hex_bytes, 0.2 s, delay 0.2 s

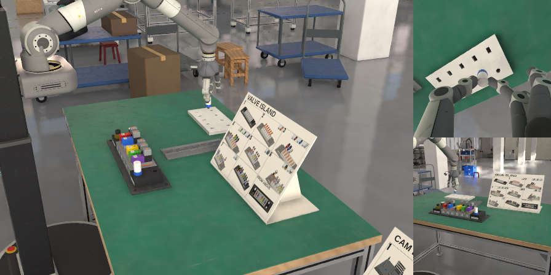R 9 705 1947, 0 100 0, 20 0 98, 18, tips 0 -21 175, 30 102 173, 0 21 178, -30 102 173. Base. Camera 809, 0 42 91, 100 0 0

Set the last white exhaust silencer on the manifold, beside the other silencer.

82A5437DB800800800FAA8007EF8018007D481880080E807800800800800800800
